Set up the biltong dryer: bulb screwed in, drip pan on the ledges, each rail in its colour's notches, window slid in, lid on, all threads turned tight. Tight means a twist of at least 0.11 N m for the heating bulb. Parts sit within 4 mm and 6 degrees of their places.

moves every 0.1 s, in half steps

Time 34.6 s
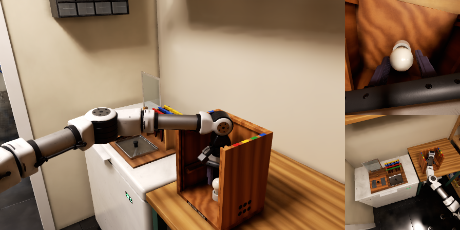C523 R533651447499600500412499547051e444586434

R501500498500392500500
R500500500500390500500
R500500500499390502500
R500500500499388502500
R500500500499388502500
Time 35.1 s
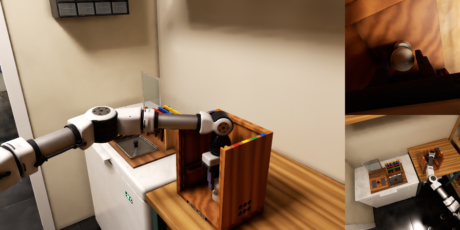C523 R533651447500600500415500447051e444585434

R500500500499390502500
R500500500499390502500
R500500500499396502500
R500500500500436500500
R500500500500478500500
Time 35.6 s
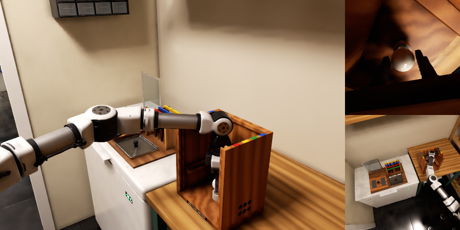C523 R533651447500600500479500402051e444585434

hold
R500500500500500500488
hold
R500502500
hold
hold
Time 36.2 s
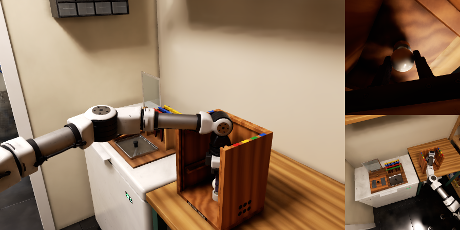C523 R533652447500600500480500402043e444585434

hold
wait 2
R501500503501546498500
R501500503501592498500
R501500503501610498500
R502500501502612497500
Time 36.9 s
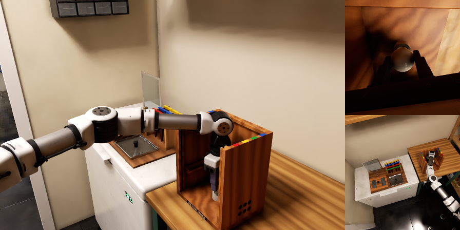C523 R533652447499600499425499434043e445585434

R502500501502612497500
R501498503502612497500
R501498503502610497500
R499498502500610496500
R500498500500612496500
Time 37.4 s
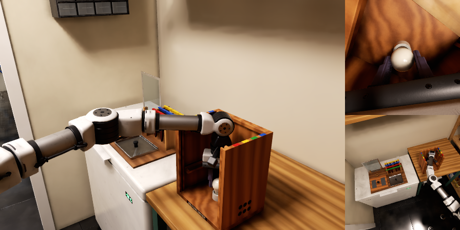C523 R533652447499600500405499533043e445586433

R500498500500604496510
R500498500499564497508
R499498502499522497500
hold
R500500500498494499500
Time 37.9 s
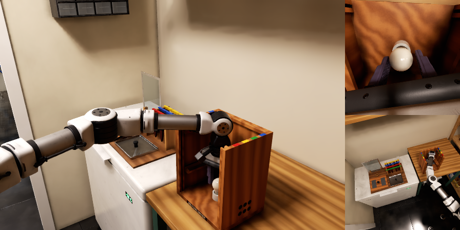C523 R533651448500600501425499566051e444586434

R501500498498460499500
R501500498500424500500
R500500500499408502500
R501500498499406502500
R501500498499406502500
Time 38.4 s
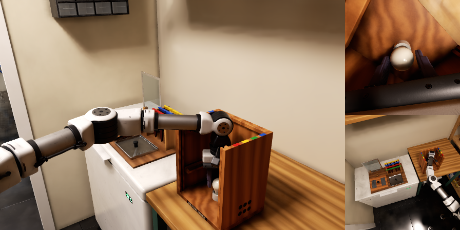C523 R533651447500600500400500499051e444586434

R500500500500406500500
R499500502500406500500
R500500500499406502500
R500500500499404502500
R500500500499404502500
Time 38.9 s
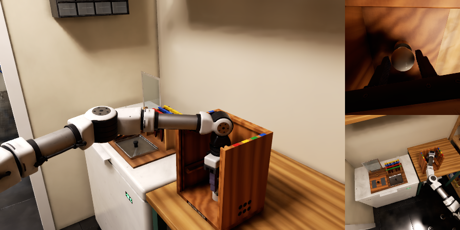C523 R533652447500600500439500421051e444585434

R500500500499406502500
R500500500499412502500
R500500500500446500500
R500500500500480500500
hold
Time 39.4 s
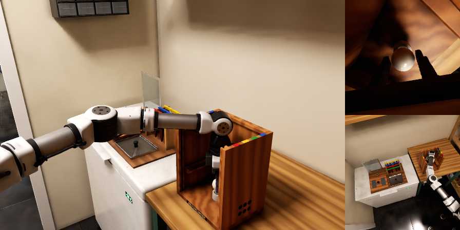C523 R533652447500600500486500401051e444585434

R500500500500500500488
hold
R500502500
hold
hold
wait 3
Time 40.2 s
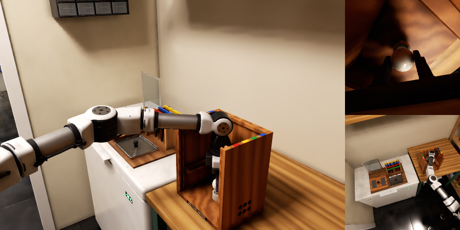C523 R533652447500600500486500401043e444585434

R499500502503540499500
R499500502501580498500
R499500502501592498500
R499500502501592498500
R501500503503592499500
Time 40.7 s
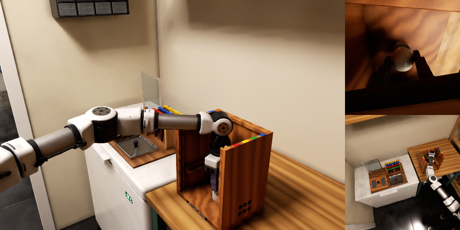C523 R533652447500600499429499429043e444586434

R501500503502592497500
R501500503502594497500
R499500502502588497500
R499500502502566497500
R499500502501542498500
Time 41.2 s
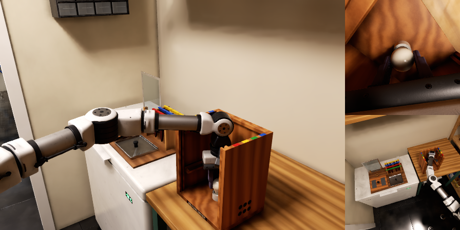C523 R533652447499600500400499501043e444586434

R499498502501530498500
R500498500499526497500
R499498502499526497500
R499498502499526497500
R499498502499526497500
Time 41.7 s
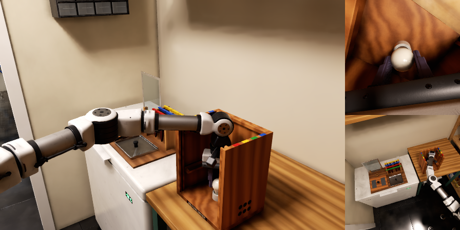C523 R533652447499600500404499528043e444586434

R499498502499526497500
R499498502499528497500
R499498502501528498500
R499498502501528498500
R499498502498526499500
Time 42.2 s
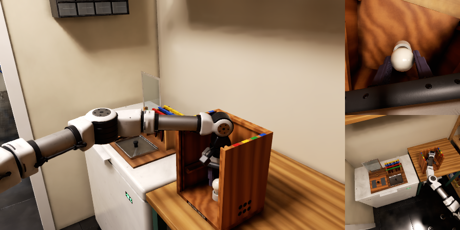C523 R533652447500600501414499552043e444587434

R499498502498520499500
R500500500500498500500
hold
hold
hold
hold
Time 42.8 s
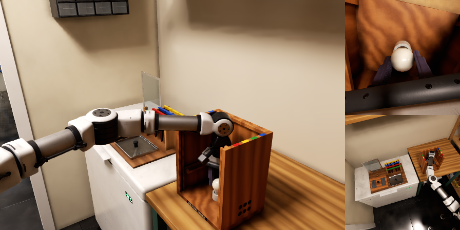C523 R533652447499600500417499555043e445587434

R500500500500498500510
R500500500500498500508
hold
hold
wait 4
R500498500
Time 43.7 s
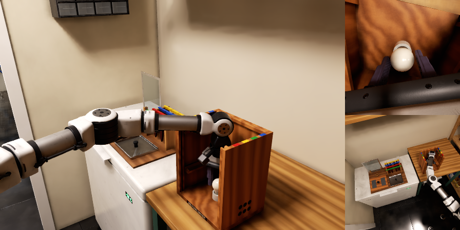C523 R533652447499600500416499555051e445587434

R500492500500494500500
R500482500500488500500
R499464502500482500500
R493450503500476500500
R479444499500470500500
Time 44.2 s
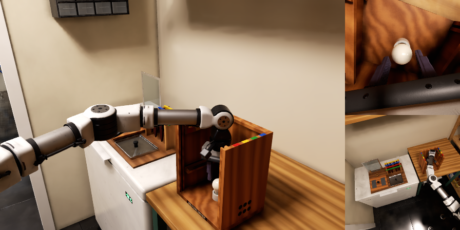C523 R533645448500600500410500543051e444583434

R466448490500466500500
R445466472499464502500
R425486454499464502500
R416498446499464502500
R412502444499462502500
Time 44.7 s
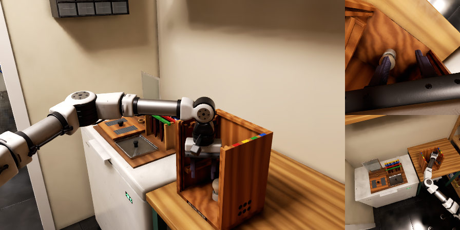C523 R517637439500600500401500511051e427576444

R412504444499462502500
R414504445499464502500
R416502453499464502500
R418502464497464501500
R420502487497464501500
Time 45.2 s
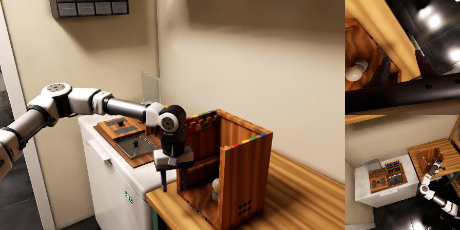C523 R494638426500600500403500476051e407571450

R424502511499464502500
R431502541500462500500
R438502567498464499500
R447502583497464498500
R458502587498464496493
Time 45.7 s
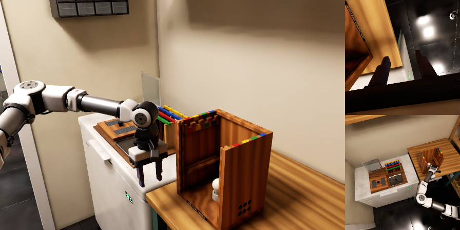C523 R475638438501600499417500444051e386570452

R466502587498464492500
R471502586499466490500
R478502583498466489500
R482504581499466487500
R484504580500466486500
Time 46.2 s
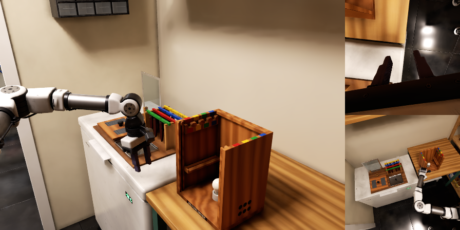C523 R468639461511599499440506420044e372573451

R485502578498466485500
R485502576497466486500
R485502576499466487500
R485502576499468487500
R485502576499468487500
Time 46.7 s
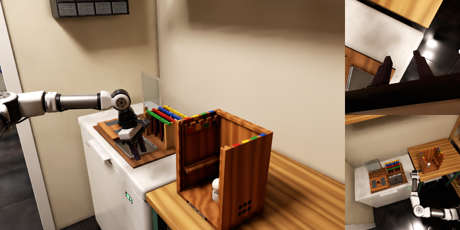C523 R463640482524597503470510405044e364578450

R485502576498466485500
R483502575498466485500
R483504575499466487500
R484502577499466487500
R484502577497466486500
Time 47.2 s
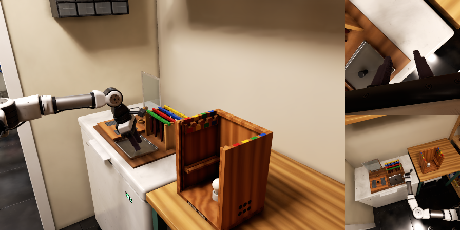C523 R459641503535593510503510401044e361583450

R484502577498466485500
R483502579500466486500
R482502581499466487500
R482504581499466487500
R482502581499468487500
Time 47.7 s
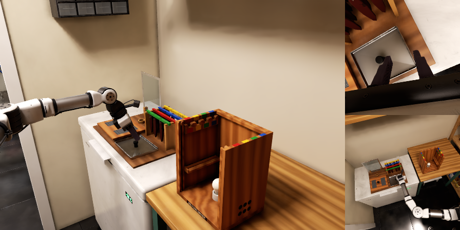C523 R453641525542589521535505407044e363587451

R483500575499470487500
R484502566498474489500
R489502550500480493500
R493502533500486496500
R496500517
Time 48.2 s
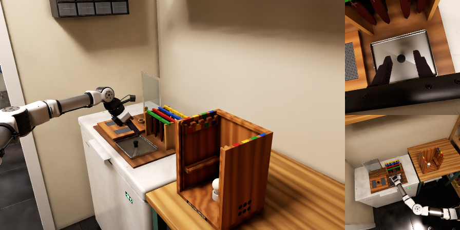C523 R450642541544585529555500416044e369590452

R500500504501498498500
hold
hold
R500500500
hold
R499504502
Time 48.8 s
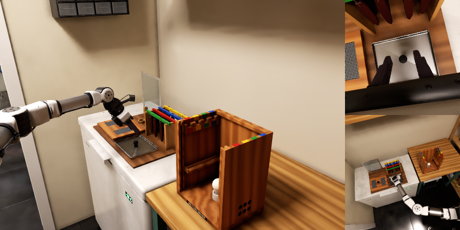C523 R450642541544585530555500417044e369590452

R501516503
R503532507
R504548509
R501552510
R500548507
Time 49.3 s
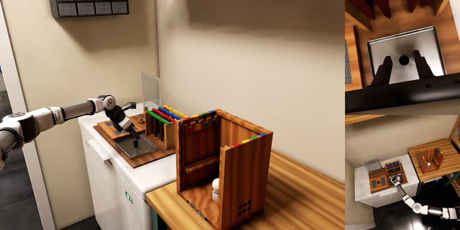C523 R450652543544585529555500417044e372595452

R501540503
R502536501
R501532503
R499528502
R500520500
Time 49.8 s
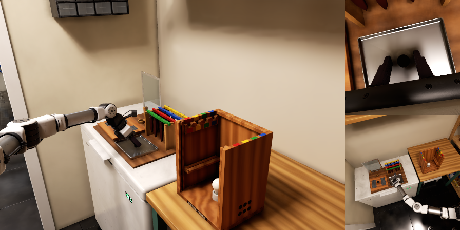C523 R450661544544585529555500417044e374600452

hold
R500502500
R500500500500500500460
R500500500500500500460
R500500500500500500460
R500500500500500500463
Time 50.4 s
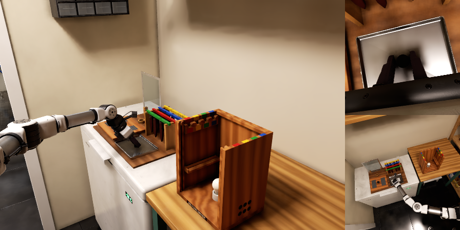C523 R450662544544585529555500417023e374601452

hold
hold
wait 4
R500482500
R498462499
R499436497
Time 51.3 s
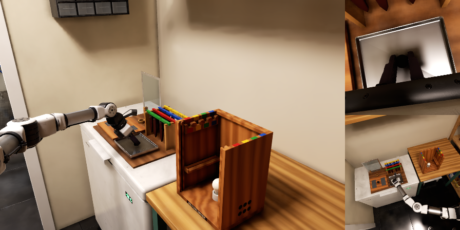C523 R450658544544585529555500417023e373599452

R503416495
R508400491
R515394481
R523394472
R530398465
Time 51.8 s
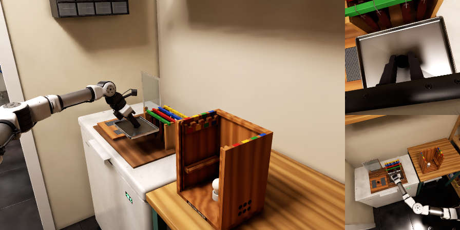C523 R453632540544585530556500417023e370585452

R538406455
R546416446
R554426437
R559434431
R561440427
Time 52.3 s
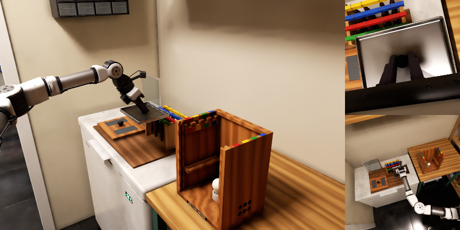C523 R467610524544585530556500417023e370571451

R562442426
R564444427
R564442427497502501500
R562442426
R562444426
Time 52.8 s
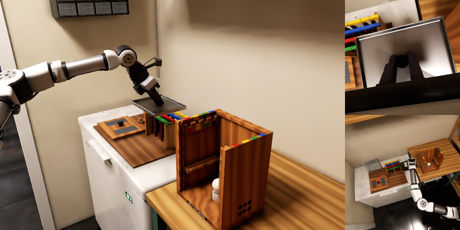C523 R484595504544585529555500417023e377559449

R562448426e540470493
R566454423e543492499
R568464420e550494499
R571472419e558498499
R572480418e562504499
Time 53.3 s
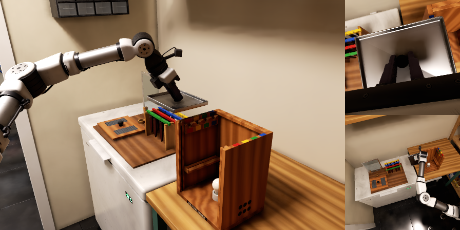C523 R502584483544585529555500417023e390555448

R571488415e563496495
R571490415e564490489
R570490417e573504490
R573490416e576504485
R571494419e573496478
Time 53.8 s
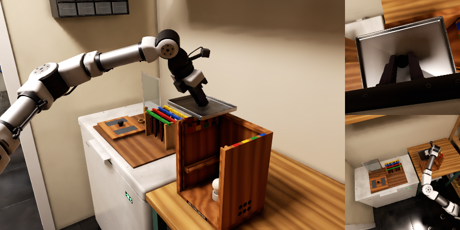C523 R522581460544585529555499417023e409555445

R561506427e563496479
R547520442
R528530468500502500500
R510530488
R502518497500500500500
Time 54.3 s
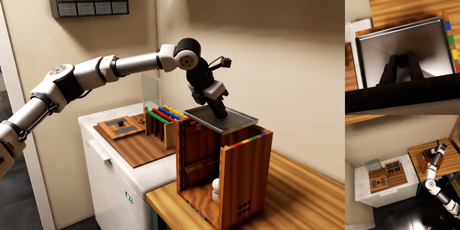C523 R533586448544585529555500416023e420556442

hold
hold
R498498499
R498502499
R500512500
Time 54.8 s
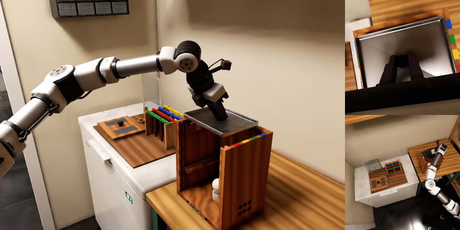C523 R533587447544585529555500417023e420557442

R500524500
R500536500
R500544500501500498500
R502554501
R503560502
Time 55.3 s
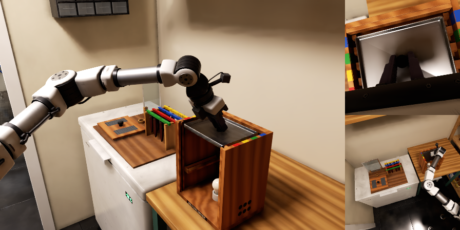C523 R534598447545584529555500416023e419561444

R505568503
R507570504
R507574504
R508574505
R508572505
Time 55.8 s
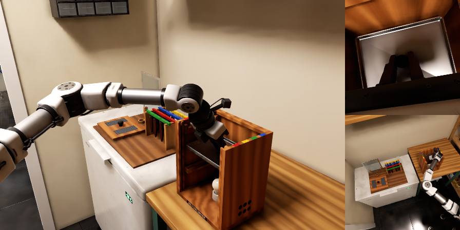C523 R536618449545584529555500416023e420571446

R507566504
R505556503
R503542502
R502534501
R502528501
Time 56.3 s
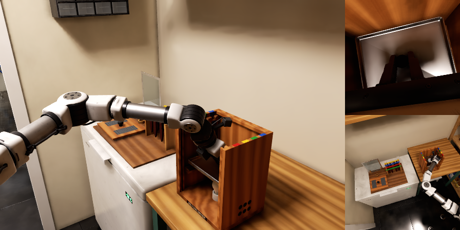C523 R537632450545584529555500416023e421578447

R500524500
R500518500
R500516500
R500514500
R498508499
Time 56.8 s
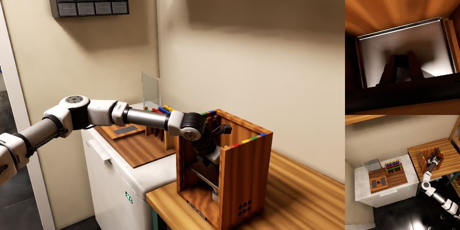C523 R537638450545584529555500416023e422581447

hold
hold
hold
R500500500
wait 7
R500500500500500500513
hold
hold
hold
hold
